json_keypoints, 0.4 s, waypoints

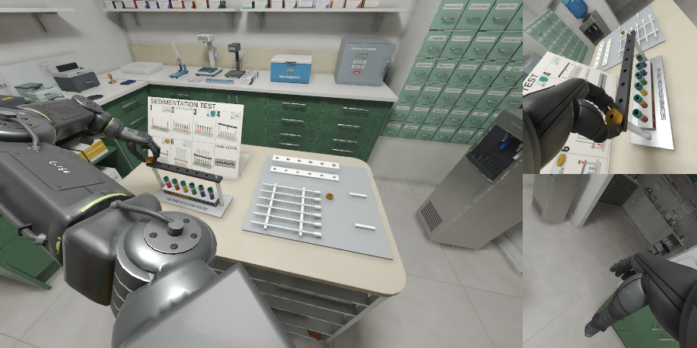R 415 -339 1117, 0 0 -100, 88 -48 0, 81, tips 13 -10 103, 18 89 104, 3 90 105, -11 90 102, -24 88 86. L 104 711 1021, 5 -4 -100, -94 34 -7, 19, tips 11 -24 104, 20 -57 105, 5 -56 105, -9 -36 47, -18 -35 43. Base. Head 54 41. Camera 101 69 1402, 45 61 -66, 80 -59 0
{"right": {"points": [414.5, -338.8, 1236.7, 370.8, -315.0, 1116.4, 459.1, -363.3, 1116.9], "thumb": [12.6, -10.4, 103.3], "index": [17.7, 89.0, 104.3], "middle": [3.3, 89.6, 105.3], "ring": [-10.5, 89.9, 102.2], "little": [-23.6, 87.9, 85.7]}, "left": {"points": [97.1, 715.4, 1140.6, 85.2, 717.3, 1019.6, 122.1, 704.0, 1022.2], "thumb": [11.0, -24.4, 103.9], "index": [19.8, -56.6, 105.0], "middle": [5.4, -55.8, 104.7], "ring": [-8.5, -36.4, 47.1], "little": [-18.2, -34.7, 42.7]}, "base": [0.0, 0.0, 0.000], "head": [0.934, 0.713]}

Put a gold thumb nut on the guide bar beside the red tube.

{"right": {"points": [414.4, -339.0, 1236.7, 370.8, -315.0, 1116.5, 459.0, -363.4, 1117.0], "ring": [-10.6, 89.9, 102.2]}, "left": {"points": [95.9, 715.5, 1138.8, 84.8, 717.0, 1017.8, 119.9, 704.0, 1020.3], "thumb": [11.3, -24.4, 104.0], "index": [19.9, -56.8, 105.1], "middle": [5.5, -55.9, 104.7], "ring": [-8.7, -35.8, 46.7], "little": [-17.7, -33.9, 43.5]}}
